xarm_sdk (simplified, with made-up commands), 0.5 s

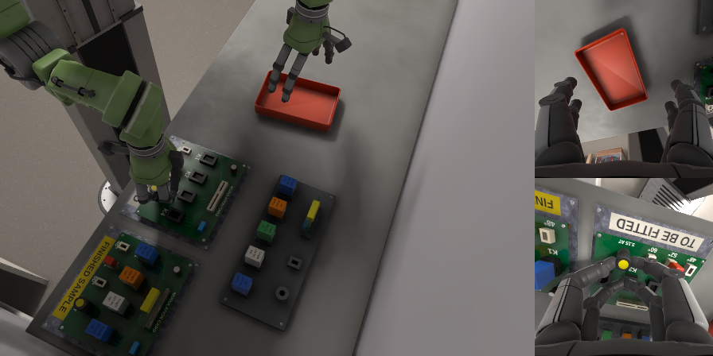R 380 -186 52, 1 0 -100, -55 83 -1, 15, tips 18 -15 145, 18 15 145, -18 4 145, -18 -5 145. L 421 180 127, 0 0 -100, 0 -100 0, 126, tips 18 74 147, 18 -74 147, -18 -74 147, -18 74 147. Base. Camera 760 -361 766, -30 40 -87, 75 66 4
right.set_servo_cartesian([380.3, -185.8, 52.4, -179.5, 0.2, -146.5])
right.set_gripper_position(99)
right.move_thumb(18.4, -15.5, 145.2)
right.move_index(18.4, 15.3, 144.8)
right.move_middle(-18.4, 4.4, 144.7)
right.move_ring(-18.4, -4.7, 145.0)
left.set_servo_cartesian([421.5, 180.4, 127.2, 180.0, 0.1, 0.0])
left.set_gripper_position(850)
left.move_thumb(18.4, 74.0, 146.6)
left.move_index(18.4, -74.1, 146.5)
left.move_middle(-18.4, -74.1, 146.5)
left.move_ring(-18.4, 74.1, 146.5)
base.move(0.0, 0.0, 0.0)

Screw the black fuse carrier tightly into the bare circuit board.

right.set_servo_cartesian([380.6, -204.2, 50.7, -179.5, 0.5, -208.4])
right.set_gripper_position(0)
right.move_thumb(18.4, 14.4, 127.7)
right.move_index(18.4, -25.7, 118.2)
right.move_middle(-18.4, -34.5, 114.6)
right.move_ring(-18.4, 34.7, 113.6)
left.set_servo_cartesian([421.6, 180.2, 127.3, 180.0, 0.1, 0.0])
